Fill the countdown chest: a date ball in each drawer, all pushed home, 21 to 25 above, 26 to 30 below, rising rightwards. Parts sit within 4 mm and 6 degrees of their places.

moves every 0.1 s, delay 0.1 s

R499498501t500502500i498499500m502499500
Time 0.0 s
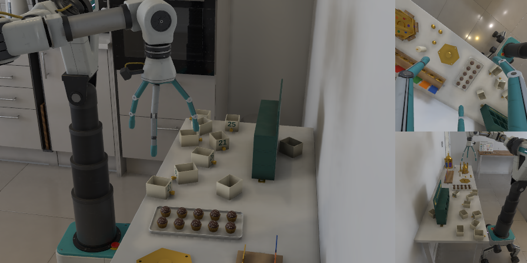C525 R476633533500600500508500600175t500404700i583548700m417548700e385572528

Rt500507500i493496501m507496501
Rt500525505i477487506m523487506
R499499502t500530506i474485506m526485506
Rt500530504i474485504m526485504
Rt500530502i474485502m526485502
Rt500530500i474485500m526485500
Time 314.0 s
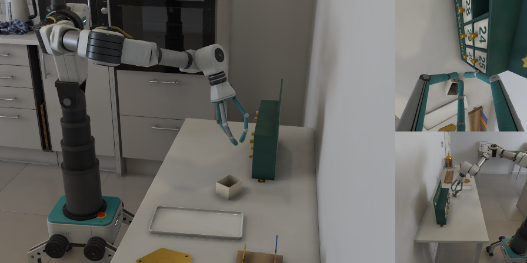C525 R530685628528593474555463425015t500486699i512507699m488507700e431596602

R496504479510550501500e514504510
R496504478508550500500e512505510
R496506477506551499500
R496509476504551498500
R496513479503550498500
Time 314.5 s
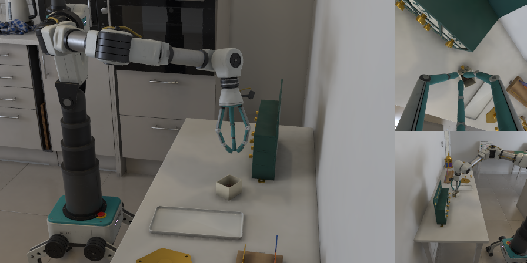C525 R528688618507596474490475404015t500486699i512507699m488507700e437597606

R497519481502548498500e514514512
R498524487501540499500e515514514
R498525492500529500500
R498520497499517500500
R498512499
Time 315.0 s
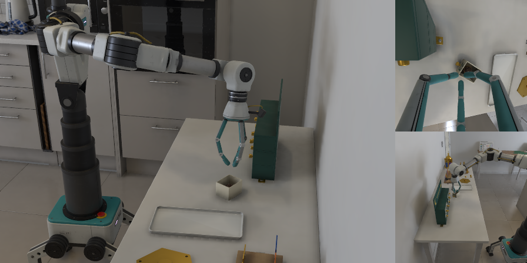C525 R527697612494597477438478425015t500486699i512507699m488507700e442602611

hold
hold
hold
R502502497
R505506493
R507510489
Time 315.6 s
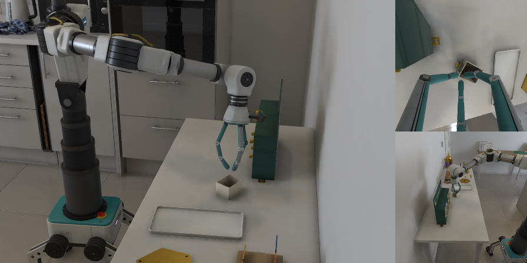C525 R526699611493597476435477428015t500486699i512507699m488507700e444604612

R507513489501500499500
R505513492
R502513495
R500513498
R500512500
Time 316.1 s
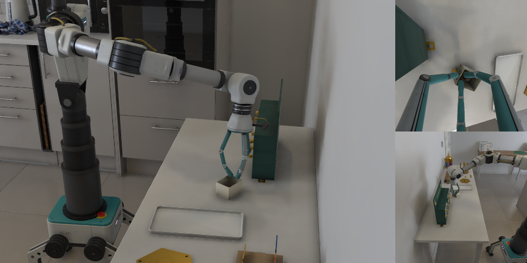C525 R529705607493597477435478428015t500486699i512507699m488507700e445608614

R499508501
hold
hold
hold
Rm498500500
hold
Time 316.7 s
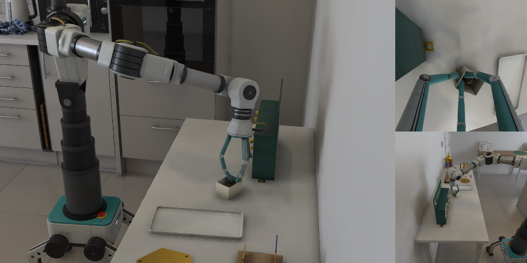C525 R530708607494597477435479427014t500486699i512507699m490507699e446610615

Rt500505500i497497500m503497500
hold
Rt500505500i497498500
Rt500505500i496498500m504498500
Rt500499500i496498500m499500500
Rt500499500i496497500m499500500
Ri495497500
Rt500502499i499498499m502499499
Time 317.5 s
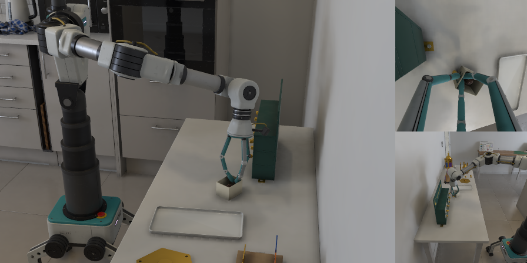C525 R529709607494597477435479427005t500490700i506504700m492505700e446610614

Rt500518493i480488489m521488490
Rt500533484i463477475m539477476
Rt500542476i451471463m549471464
hold
R499494501t500539479m547471465
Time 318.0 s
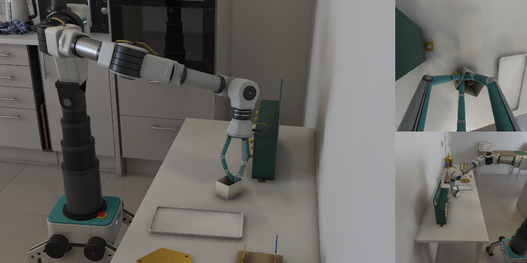C525 R530709607494597477435479427000t500494697i503504698m496504698e446610614

R498487501500500499500i453470464
R497478505500495498500
R496469512500487498500e488482488
R494465524500476499500e485479486
R493465539500465500500e486480487
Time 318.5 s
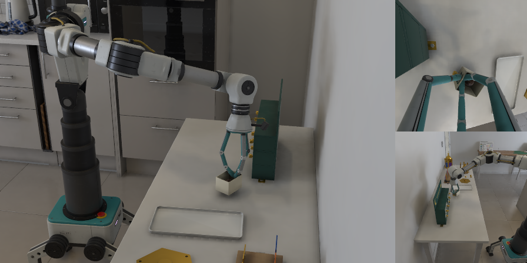C525 R529703608496597477438480424000t500495697i503504698m496504698e443607612

R491471549499457501500e486484488
R490477553499452501500e487488489
R490482553499450501500e489489491
R490485552499449501500e490492492
R491486551499449501500e490492493
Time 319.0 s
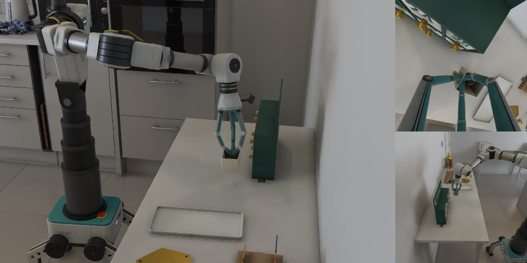C525 R527692626510597478492479403000t500495697i503504698m496504698e438599606

R491486551499449500500e492495493
R491485551499449500500e493495495
R491485551499449500500e494494496
R492485553499449500500e498495499
R494485555499450499500e502494503
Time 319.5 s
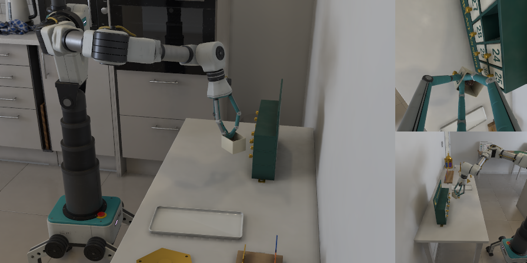C525 R524687648523597488559477423000t500495697i503504698m496504698e434596604

R500484553499454499500
R507486547498460498500
R517489534498471498500
R524494520498483498500
R522497508499492499500
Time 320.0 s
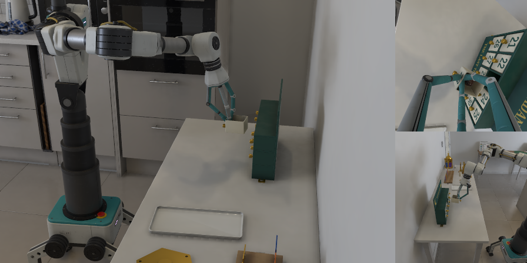C525 R525681669527596502593474473000t500495697i503504698m496504698e438593608

R514498503
hold
R500498501500500499500
R499498501
hold
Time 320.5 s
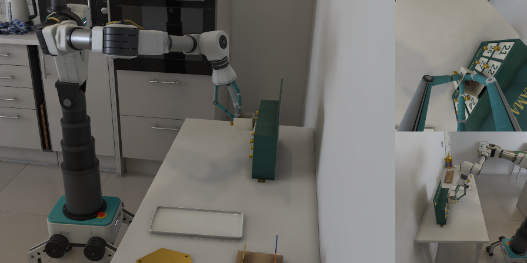C525 R531681671528596503594473480000t500495697i503504698m496504698e441594611

R499499500500500499500
R497501499501500495500
R495503499503500491500
R495503499503500492500
R497502500502500496500
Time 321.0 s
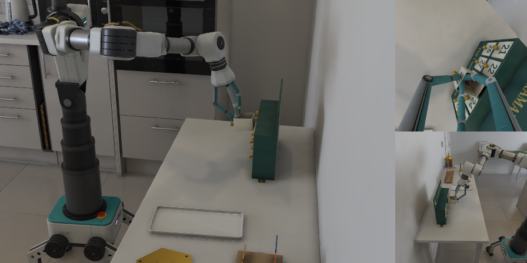C525 R531681670532594504593469479000t500495697i503504698m496504698e439595608

R504501503498503500500e507497508
R509501506495506502500
R509500506495507501500
R506501505
R503503505
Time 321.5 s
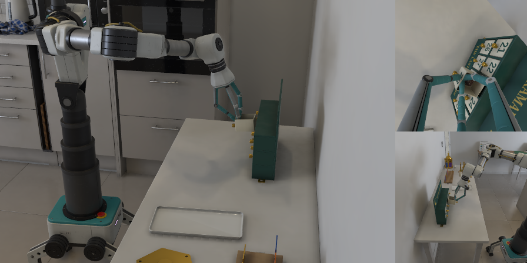C525 R533682671535594501591467475000t500495697i503504698m496504698e441595610

R502505505
R502504504
R503501502500500501500
R506495498501498506500
R510491495503496511500
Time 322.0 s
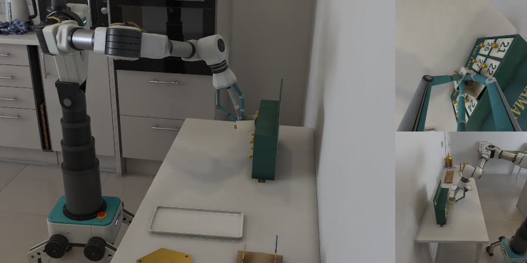C525 R535684672534594499590467474000t500495697i502504698m496504698e443595612

R515490491503492511500
R516492490502490508500
R511495492501491504500
hold
hold
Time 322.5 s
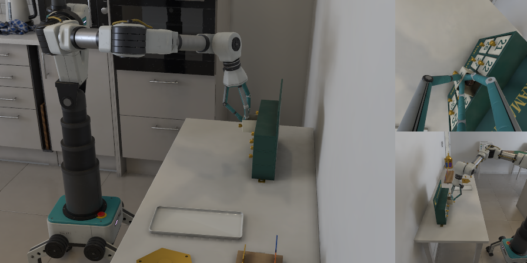C525 R539682669523597505596479482000t500495697i503504698m496504698e446595617

hold
hold
R510498499
R519497498
R519497498
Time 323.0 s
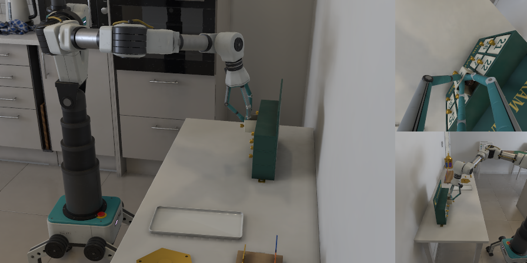C525 R542681668522597505596479484000t500495697i503504698m496504698e447595617

hold
hold
hold
hold
Rt500510494i482487490m518488492
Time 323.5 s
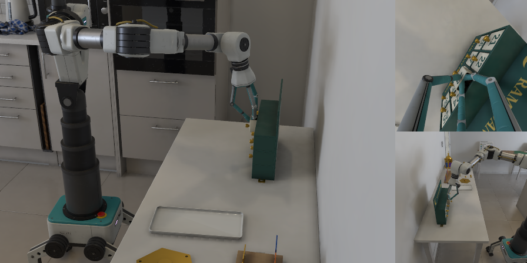C525 R546681667522597505596479484000t500495697i502504698m496504698e449596620

R499499501t500489498i505500501m496500502
Rt500492496
Rt500491497
Rt500489502
Rt500494504m498502501
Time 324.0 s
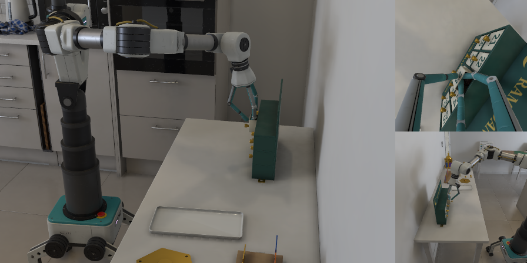C525 R546681667522597505596479484008t500483693i507504699m493503699e449596620

Rt500499503i502501501
Rt500503502i503502502m497503501
Ri504502502m496502501
Rt500501500
Ri504501501m495500500
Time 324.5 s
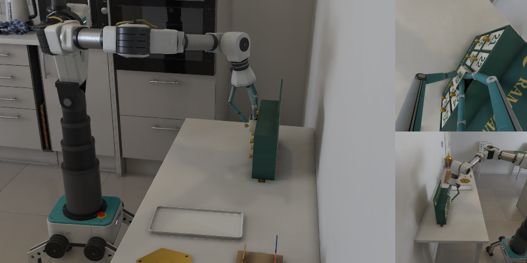C525 R546681667522597505596479484012t500481698i507505700m493506700e449596620

Rm495499501
Ri504500500m495497500
Rm495497501
R499496501
R500489501
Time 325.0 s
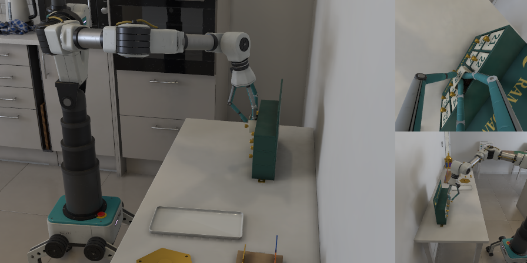C525 R546681667522597505596479484011t500481697i508504699m492503699e449596620

R499483501499500499500e500490502
R498480501497501498500i497500500m504503500
R493483502494502496500t500500501i497500500m505503500
R487490503493502492500t500499501
R483497504492502488500t500498502
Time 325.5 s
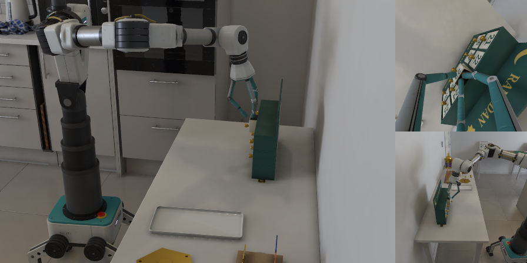C525 R545675667525597501596475484012t500481698i508505700m493505700e448592620

R480502504493502486500t500498501m500499500
R482507505494502484500t500498501
R487512504495501482500
R492516503496500481500
R498517502496499481500
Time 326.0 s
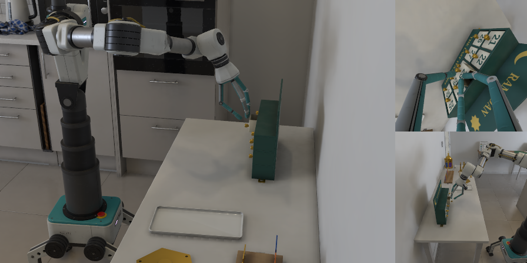C525 R540677667546589491587454485013t500478699i508505700m493504700e443592613

R505514501497499484500e494519491
R514509500
R519504499499500494500
R522501498
R518499498500500499500
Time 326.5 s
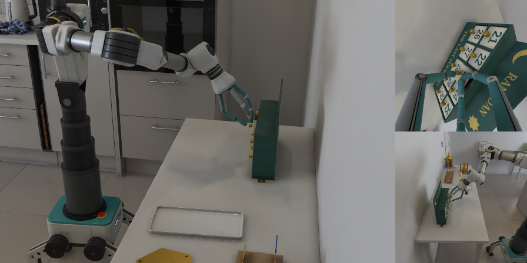C525 R545682667560579489578439487013t500478699i508505700m493504700e441599610

hold
R501498500
R494498502m500502500
R492499502i501503500m499504499
Ri500502500m499502500
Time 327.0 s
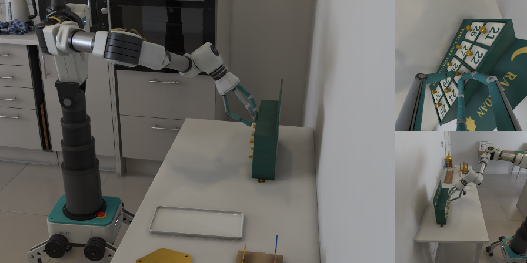C525 R548682666560579489578439486013t500478699i507504700m493504700e443599611

Ri500500499m499500500
Ri500499500m500499500
Rm501499500
Rm501499500
R497498502t500503500i508505500m492504500
R488497504t500498500i513507500m486507500
R478495506t500492500i516509500m484509500e492498492
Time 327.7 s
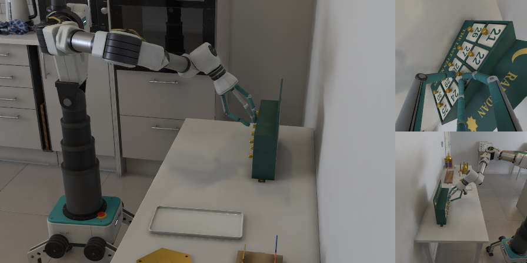C525 R547682666560579489578439487016t500479699i509506700m491506699e442600611

R469488507t500492500e487494488
R465478508i505503500e485488486
R463465508e481482485
R462457509e480478486
R465459508
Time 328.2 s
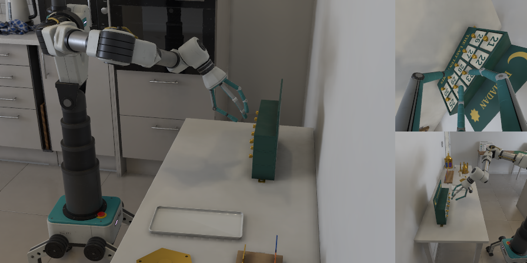C525 R536676669561579489578438487045t500471700i525515700m475514699e437596606

R471468507
R481482504
hold
hold
hold
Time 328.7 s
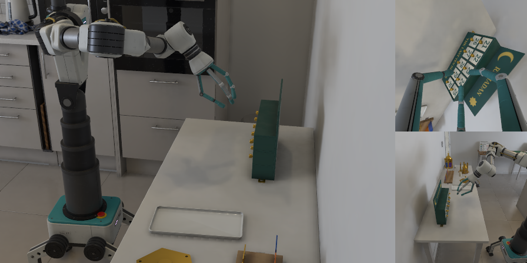C525 R525664670561579489578439486045t500471700i525515700m475514699e432591603

R499498502
hold
hold
hold
hold
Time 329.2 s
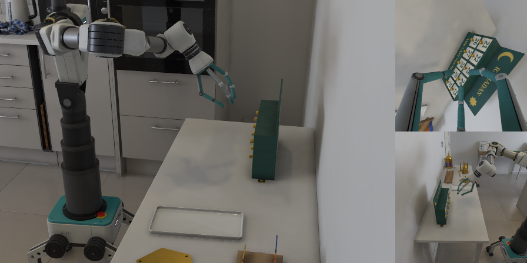C525 R525664670560579489578439487045t500471700i525515700m475514699e432590603

hold
hold
hold
hold
hold
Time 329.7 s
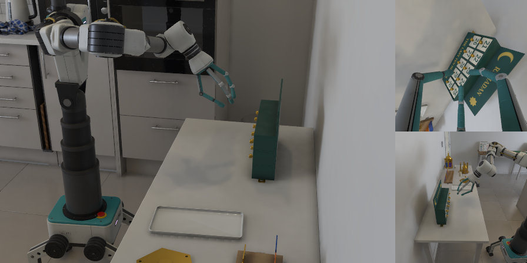C525 R525664670560579489578439486045t500471700i525515700m475514699e432590603

done
